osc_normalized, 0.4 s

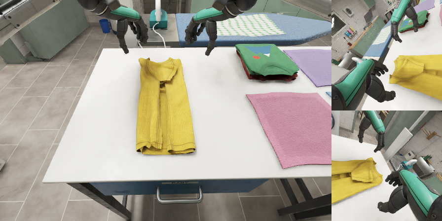R 640 -109 1020, 5 5 -100, 75 66 7, 64, tips 15 7 124, 21 87 125, 4 87 125, -13 87 122, -28 89 109. L 649 101 1021, 7 -6 -100, -73 68 -9, 61, tips 15 -9 124, 21 -85 126, 4 -85 125, -13 -85 122, -28 -88 109. Base. Head 0 42. Camera 141 0 1282, 64 0 -76, 0 -100 0

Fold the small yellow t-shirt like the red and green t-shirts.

[0.044, 0.019, 0.004, 0.002, 0.001, -0.024, -0.39, 0.000, 0.000, 0.000, 0.000, 0.000, 0.000, 0.000, 0.000, 0.000, 0.000, 0.000, 0.000, -0.001, 0.007, -0.002, 0.005, 0.090, 0.007, 0.009, 0.005, 0.072, -0.40, 0.000, 0.011, 0.000, 0.000, -0.014, 0.000, 0.000, -0.014, 0.000, 0.000, -0.014, 0.000, -0.001, -0.013, -0.006, 0.000, 0.000, 0.000, 0.000, 0.000]
